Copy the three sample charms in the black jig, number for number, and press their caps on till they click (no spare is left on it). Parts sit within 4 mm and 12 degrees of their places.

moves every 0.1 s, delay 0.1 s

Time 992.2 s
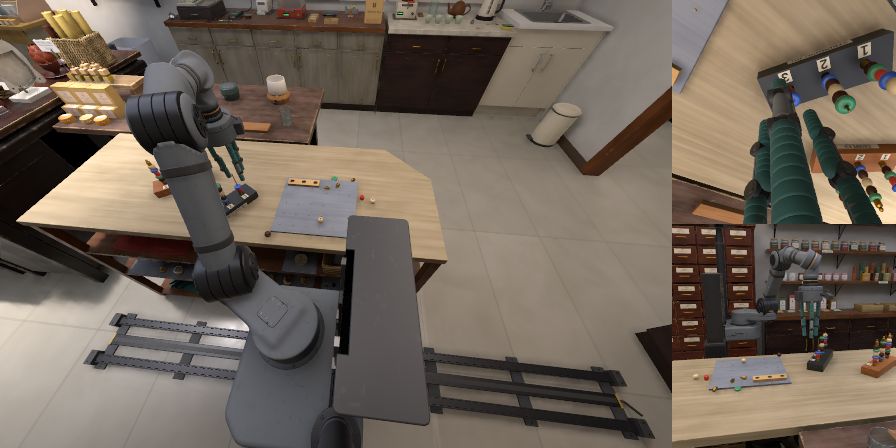C554 R418627396499600504473503404042e433549336

R546515483499500499500
R547515482498500499500
R547515483
R548515483
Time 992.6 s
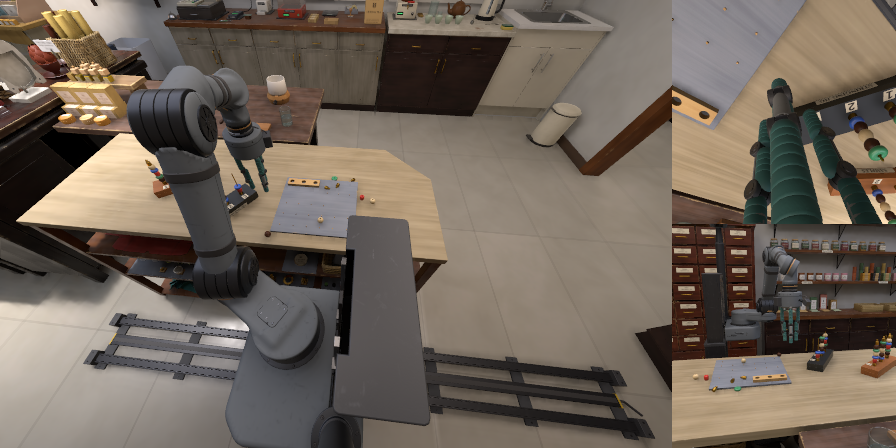C554 R438633388498600503473502404042e441545329

R546515483499500499500
R547515483499500498500
R547515483
R547515482
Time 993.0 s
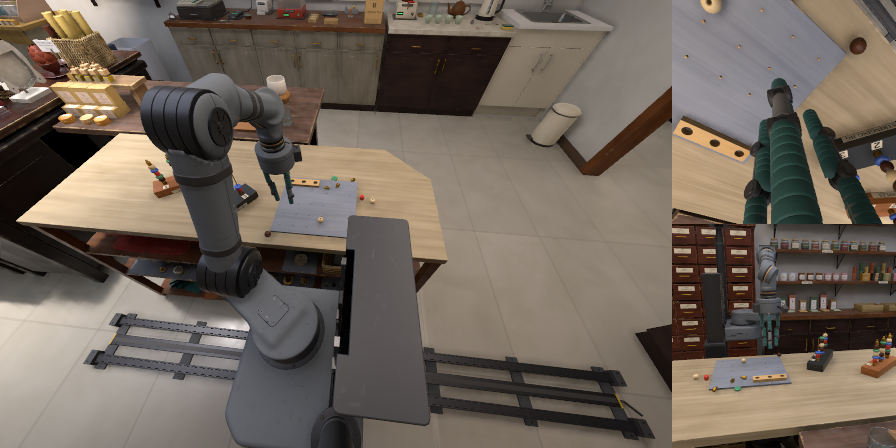C554 R459640381498600502473501404042e448543326

R546515483498500499500
R541515485
R535515487
R523511491
